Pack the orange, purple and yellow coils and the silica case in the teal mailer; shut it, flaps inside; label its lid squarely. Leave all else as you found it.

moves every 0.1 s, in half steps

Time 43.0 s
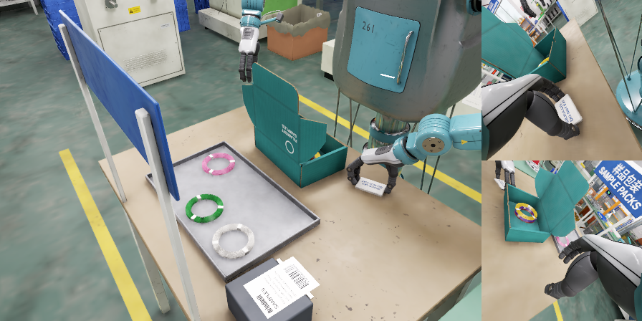C538 R502624524500600500467500405061t515509624i521585625m504584625e528550611 L575661425499600501582501443066t515494625i521412626m504412626e653584381

L500498500t500498500i500501500m500501500
L500482500t500491500i500503500m500501500
L498466499t501485499i500505500m500502499
L498460499i500506500m500503499
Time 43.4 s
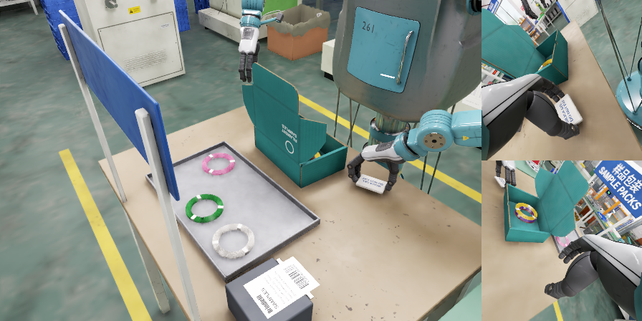C538 R502624524500600500467500405061t515509624i521585625m504584625e528550611 L574657425499600501582501443065t515493624i521413626m504413626e654583380

L500464500t501486499i500509500m500506499
L500478500
hold
hold
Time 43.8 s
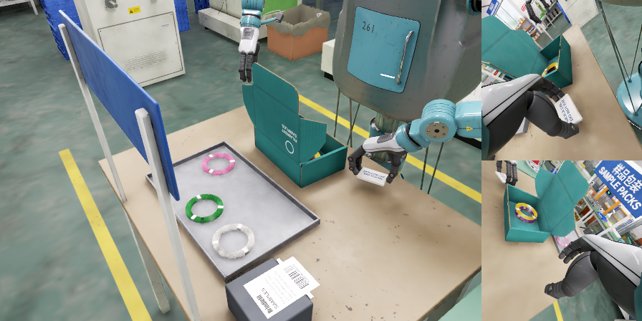C538 R502624524500600500467500405061t515509624i521585625m504584625e528550611 L574652425499600501582501443064t515492624i521413626m504413625e654581380

hold
R498492493493498496500t500503500i500498500m500499500 L490470503500496500500
R495486484486496491500t500508500i500495500m500498500 L478440507500494500500
R491480476479494487500t500503500i500498500m500499500 L454428518500492500500e463496491
